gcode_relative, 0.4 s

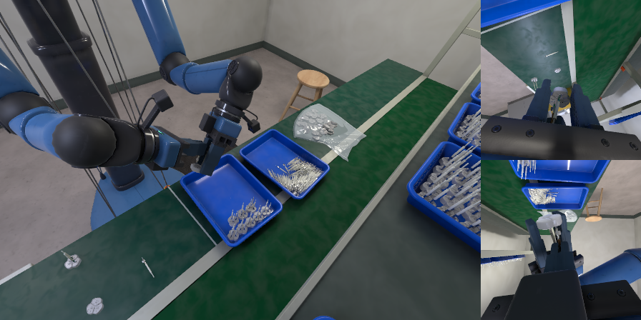R 562 61 310, 2 83 -56, -98 -10 -18, 3. L 585 60 267, 17 -63 -76, 86 -29 42, 32. Camera 862 -135 678, -44 50 -75, 67 73 10

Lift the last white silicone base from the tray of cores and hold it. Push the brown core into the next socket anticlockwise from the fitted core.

T1 G91 G1 X0.0 Y0.0 Z0.0 A0.0 B0.0 C0.0 S0.0
T2 G91 G1 X0.0 Y0.0 Z0.0 A0.0 B0.0 C0.0 S26.1
